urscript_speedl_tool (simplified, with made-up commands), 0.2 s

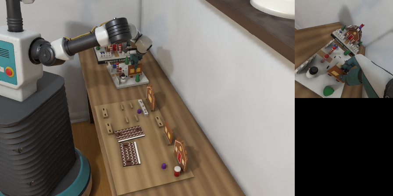R -44 864 1446, 2 100 1, -40 -1 92, 1, tips 15 38 125, 24 55 125, 6 54 126, -10 43 56, -22 42 51. Base. Camera 955, 2 60 80, 100 -3 0

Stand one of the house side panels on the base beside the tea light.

speedl(in_tool([0.000, -0.001, 0.013, 0.00, 0.00, 0.00]), a=5)
rq_move(255)
set_thumb([0.000, 0.000, 0.000])
set_index([0.000, 0.000, 0.000])
set_middle([0.000, 0.000, 0.000])
set_ring([0.000, 0.000, 0.000])
set_little([0.000, 0.000, 0.000])
set_base([0.000, 0.000, 0.00])
